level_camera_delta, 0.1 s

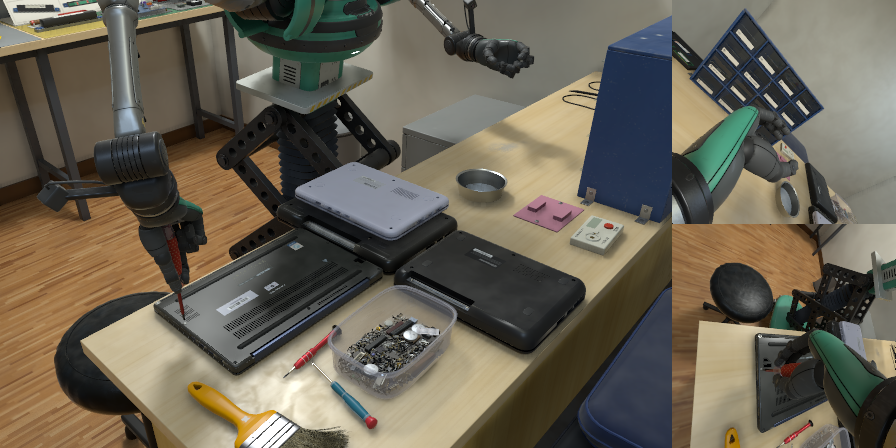R -230 486 675, 17 97 -17, -16 19 97, 10, tips 16 33 124, 24 59 125, 6 56 125, -10 43 56, -22 42 51. L 365 377 1313, -19 2 -98, -98 3 20, 42, tips 15 -18 124, 23 -75 126, 6 -75 125, -10 -40 66, -21 -39 60. Base. Camera 584, -1 51 86, 100 2 0

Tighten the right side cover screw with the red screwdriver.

R499500500499444500491t502517494i498491496m500496498r500500500l500500500 L500500500500500500501t500500500i500500500m500500500r500500500l500500500 B500500500
